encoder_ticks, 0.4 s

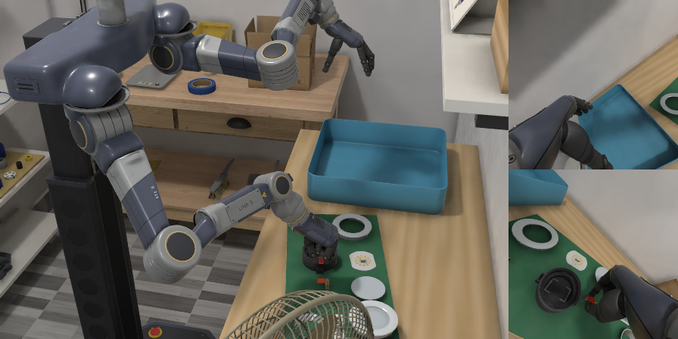R joints 34 52 -94 91 20 -66 58, 516 -63 887, 0 -3 -100, 99 16 0, 1, tips 15 36 125, 16 59 126, 7 44 63, -10 42 57, -22 41 52. L joints -12 93 71 91 -57 -100 -71, 512 399 1181, 0 0 -100, -100 0 0, 96, tips 15 12 123, 21 -106 124, 4 -106 125, -13 -107 122, -28 -104 102. Torso joints 661. Base. Camera 650 -1193 1839, -21 82 -52, 97 23 -2
2431,2641,974,3086,2279,1293,2706,1,15,36,125,16,59,126,7,44,63,-10,42,57,-22,41,52,1915,3112,2853,3086,1400,913,1238,96,15,12,123,21,-106,124,4,-106,125,-13,-107,122,-28,-104,102,661,0,0,2048

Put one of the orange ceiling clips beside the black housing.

2434,2640,971,3085,2281,1299,2699,0,16,45,122,17,51,123,6,44,63,-10,42,56,-21,41,52,1915,3112,2853,3086,1399,913,1238,96,15,12,123,21,-106,124,4,-106,125,-13,-107,122,-28,-104,102,661,0,0,2048
